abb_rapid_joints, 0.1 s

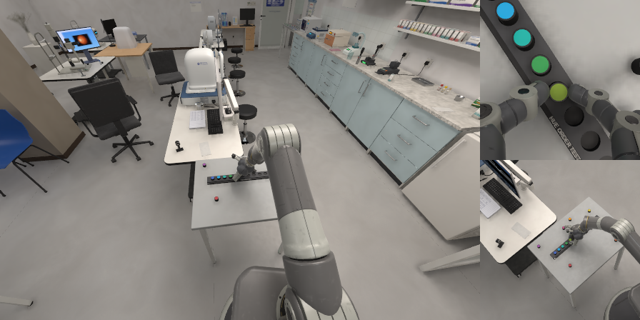R joints -14 59 -4 85 49 34 -22, 727 236 42, 23 41 -88, 91 -41 4, 20, tips 0 -24 175, 30 101 174, 0 19 178, -30 100 174. Torso joints 827. Camera 21 163 898, 70 5 -72, 8 -100 0
MoveAbsJ [-14.2,58.9,-4.2,84.9,49.2,33.8,-22.3], vmax, fine, tool0;
g_MoveTo 20.1;
Set_thumb [0.0,-24.2,175.4];
Set_index [30.3,100.7,173.5];
Set_middle [0.0,19.2,178.2];
Set_ring [-30.3,99.7,173.8];
Set_torso [827.2];

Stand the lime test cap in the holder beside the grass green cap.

MoveAbsJ [-14.3,59.0,-4.2,84.8,49.1,33.7,-22.3], vmax, fine, tool0;
g_MoveTo 24.9;
Set_thumb [0.0,-27.2,175.4];
Set_index [30.3,100.6,173.6];
Set_middle [0.0,22.2,178.2];
Set_ring [-30.3,100.5,173.6];
